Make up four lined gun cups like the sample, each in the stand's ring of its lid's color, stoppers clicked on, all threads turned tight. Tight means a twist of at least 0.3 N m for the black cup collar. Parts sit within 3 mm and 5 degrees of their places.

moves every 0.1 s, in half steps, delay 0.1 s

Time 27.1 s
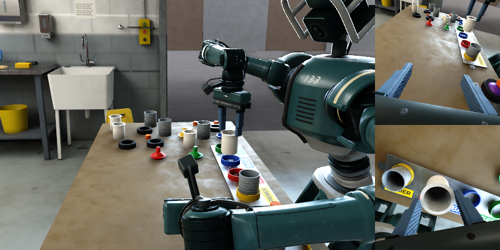C517 R534584493500600501437499578056e523531571 L502585393492534594600500508082e579559351

R539508411
R534506420
R525504441
R513502465 L500500500
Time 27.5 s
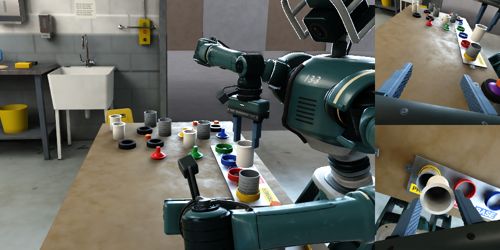C517 R542586474500600501437499578056e517529548 L502585393492534594600500508082e579559351

R505500484
hold
hold
hold
R504508501
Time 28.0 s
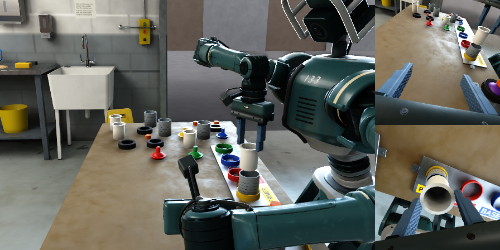C517 R543586471500600500437500578056e517528542 L502585393492534594600500508082e579559351

R507518501
R504530501
R502538501
R500542500
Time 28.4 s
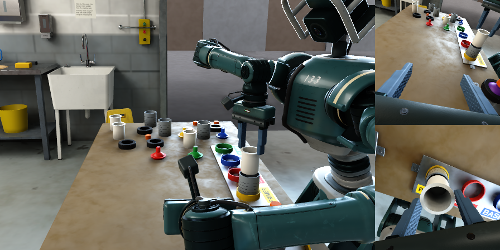C517 R544590471500600500437500578056e517530542 L502585393492534594600500508082e579559351

R500544500
R500544500
R500542500
R500534500
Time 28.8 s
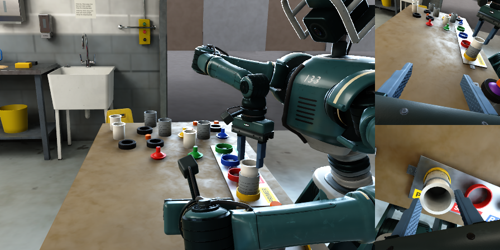C517 R544600471500600500437500578056e515535541 L502585393492534594600500508082e579559351

R500522500498500499513
R500512500
hold
hold
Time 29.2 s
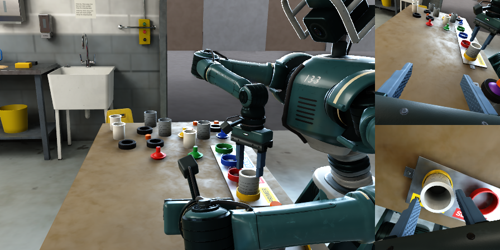C517 R544605471501600500437501578065e515538541 L502585393492534594600500508082e579559351

hold
hold
R499488502502500501500
R497478510502500501497
R488478534
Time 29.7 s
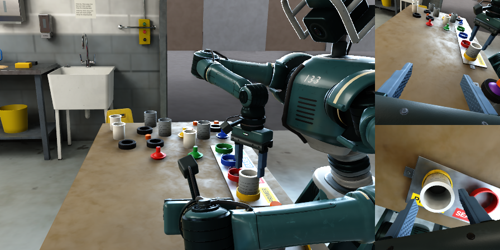C517 R544604471500600500437500578069e515538541 L502585393492534594600500508082e579559351

R479484560500500500497
R472492585
R466498599500500500497
R464502605e538502618
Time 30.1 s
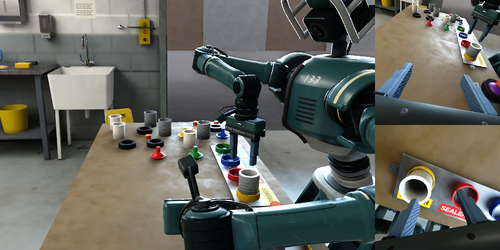C517 R540601483500600500437500578063e517536555 L502585393492534594600500508082e579559351

R467504604502500501497e548504619
R467504604e559510615
R465506603500500500497e569516608
R462506603e578514597
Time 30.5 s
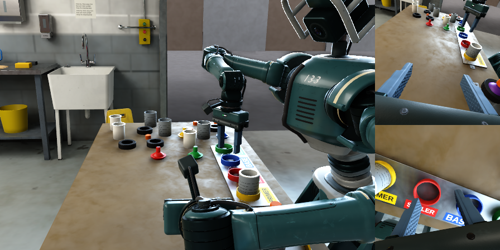C517 R532601507500600500437500578057e528538582 L502585393492534594600500508082e579558351

R465504603501500498497
R465502603
R464504605502500501497
R464504605
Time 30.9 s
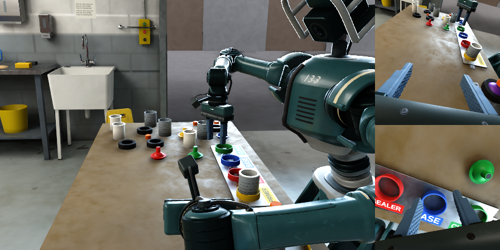C517 R523602533500600500437501578048e551543606 L502585393492534594600500508082e579558351

R465504603502500501497
R462504603
R464504602500500500497
R464504602
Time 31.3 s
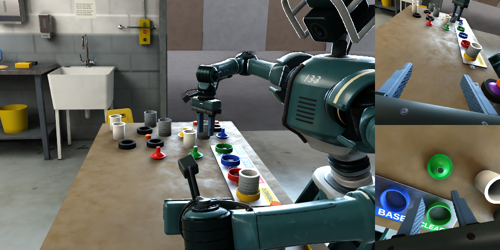C517 R515603556500600500437500578042e567547613 L502585393492534594600500508082e579558351

R462504603500500500497
R464504605
R465504603502500501497
R464504602
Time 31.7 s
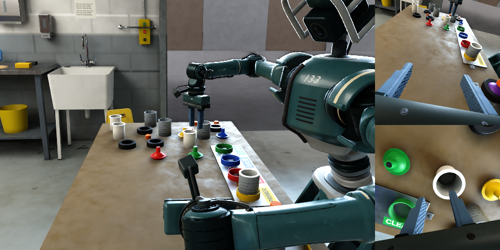C517 R508604577500600499437501578039e573548615 L502585393492534594600500508082e579558351

R464508602502500501497
R467516594
R470524581500500500497
R478526552
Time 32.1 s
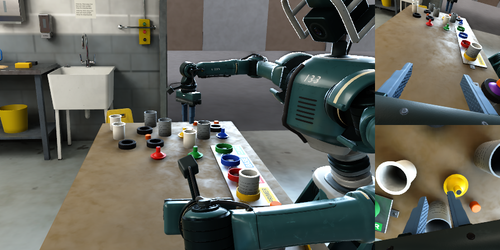C517 R500606599500600500438500578033e575549616 L502585393492534594600500508082e579558351

R491526524
R497516507
R499504502502500501500
hold
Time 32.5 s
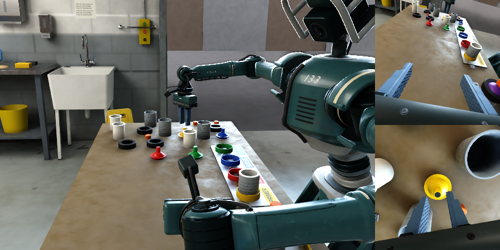C517 R498611607500600500437501578030e573549615 L502585393492534594600500508082e579558351

hold
hold
hold
R500514500
R500528500
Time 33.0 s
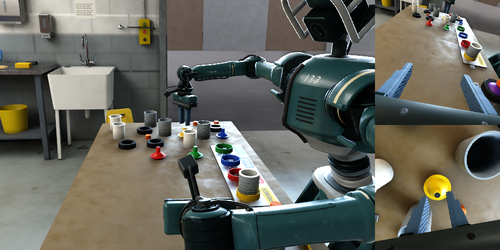C517 R498611607500600500437500578030e573549615 L502585393492534594600500508082e579558351

R500532500500498500500
R500530500
R500518500
hold
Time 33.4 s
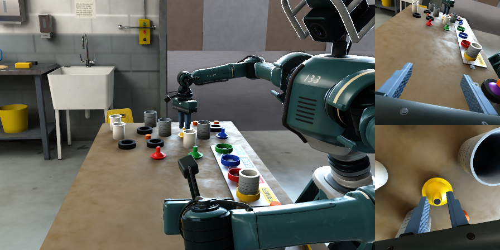C517 R498618607500600500437500577030e572550615 L502585393492534594600500508082e579558351

hold
R501500498500500500496
hold
R500500500500500500496
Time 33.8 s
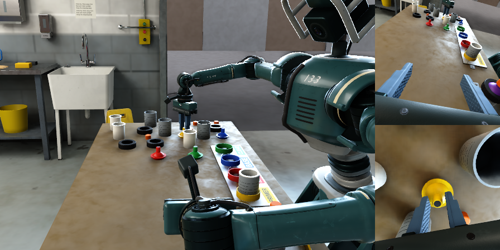C517 R498618606500600500437500577026e572550615 L502585393492534594600500508082e579558351

hold
R500500500500500500496
hold
R500500500500500500496
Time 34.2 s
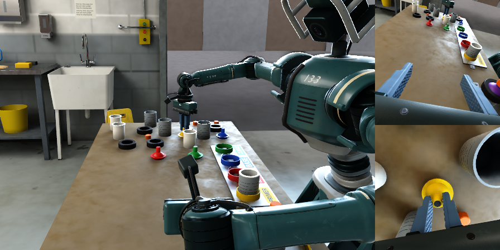C517 R498618606500600500437500577018e572550615 L502585393492534594600500508082e579558351

hold
R500500500500500500496
hold
R500500500500500500496
hold
R500500500500500500505
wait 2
R500488500
R501470498
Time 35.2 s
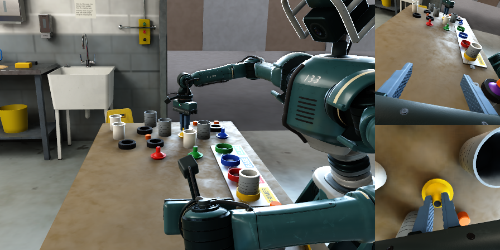C517 R498618606500600500437500577015e572550615 L502585393492534594600500508082e579558351

R502446491
R506428479
R518428453
R525440428
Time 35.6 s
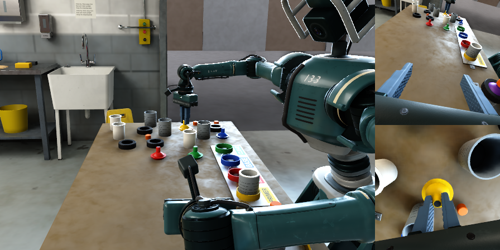C517 R498607604499600500437500577015e574549615 L502585393492534594600500508082e579558351

R531460412
R533478406
R534490401
R534496398
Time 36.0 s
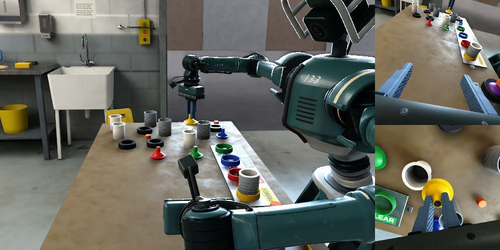C517 R505598586499600500437499578015e575548616 L502585393492534594600500508082e579558351

R534498398500500497500
R535496400e463490488
R535496400e457488486
R534496398e448488481
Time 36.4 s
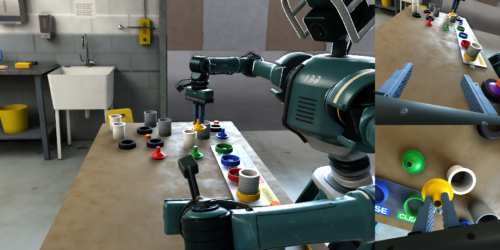C517 R513596561500600500437500578015e566546613 L502585393492534594600500508082e579558351

R532498400e439486474
R534496401
R534496401
R532496400
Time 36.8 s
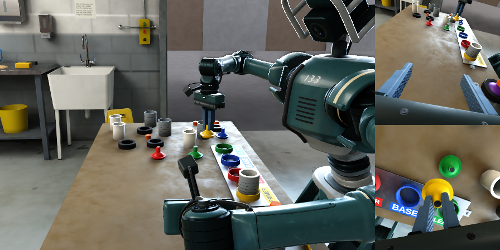C517 R520596541500600500437500578015e555544608 L502585393492534594600500508082e579558351

R534496398
R535496400
R534496401e423480414
R532496400e429474406
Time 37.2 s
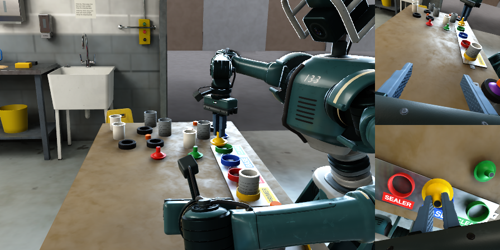C517 R528595518500600500437500578015e536541594 L502585393492534594600500508082e579558351

R532496400
R534496398
R534496398
R534496401
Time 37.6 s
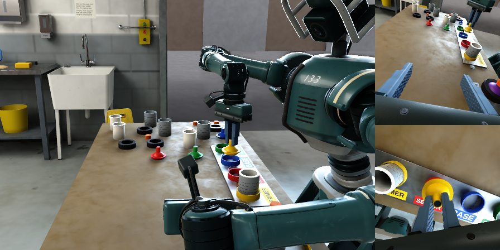C517 R535594496500600500437500578015e522537571 L502585393492534594600500508082e579558351

R532496407
R527496419
R520496441
R512498466
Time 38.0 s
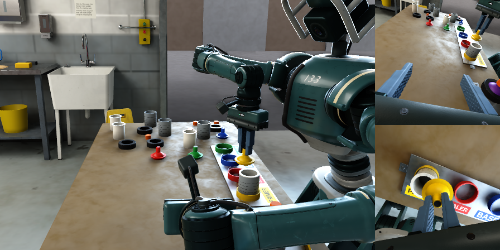C517 R542593476500600500437500578015e516534547 L502585393492534594600500508082e579558351

R505498484
R501500496
hold
hold
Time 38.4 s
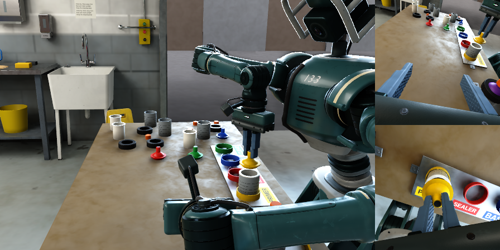C517 R544593471500600500437500578015e516534541 L502585393492534594600500508082e579558351

hold
hold
R500512500
R502526501502500501500
R502532501
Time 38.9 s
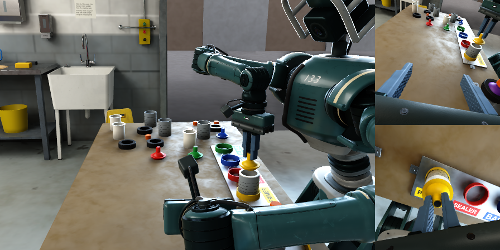C517 R544596471500600500437500578015e515536541 L502585393492534594600500508082e579558351

R500530500500500500515
R500518500
hold
hold
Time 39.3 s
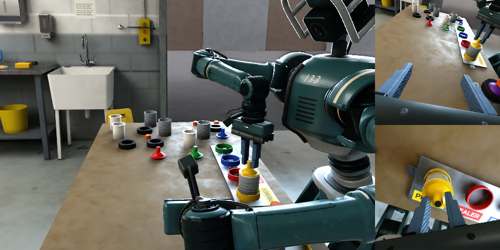C517 R544600471500600500437500578030e515538541 L502585393492534594600500508082e579558351

hold
hold
R500488500
R500472503500498500540
R497456513500490500540
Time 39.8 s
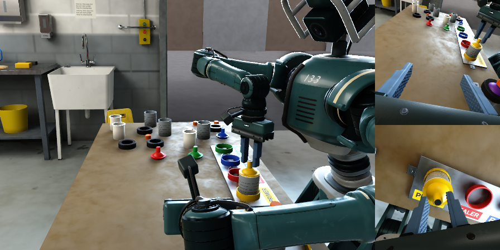C517 R544598471500600500437500577031e515537541 L502585393492534594600500508082e579558351

R494446526500482500540
R487458557500478500540
R482478586500476500532
R479494599500476500500
